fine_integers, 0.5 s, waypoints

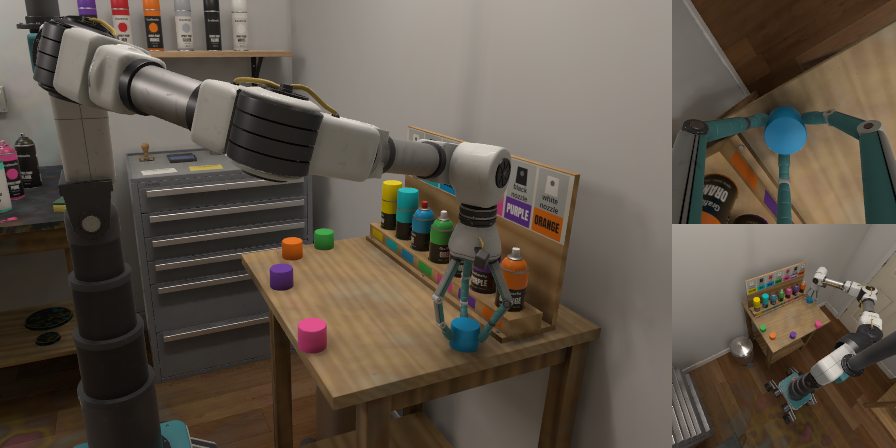R 588 -472 880, 0 0 -100, -49 87 0, 46, tips 0 -28 199, 26 16 199, -26 15 200. Base. Camera 50 -1131 1364, 38 87 -33, 92 -40 1
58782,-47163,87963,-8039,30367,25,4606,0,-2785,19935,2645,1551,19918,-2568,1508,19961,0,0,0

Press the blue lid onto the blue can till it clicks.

58779,-47064,89834,-8040,30367,23,2919,0,-1247,19484,559,290,19261,-471,242,19246,-2,7,0
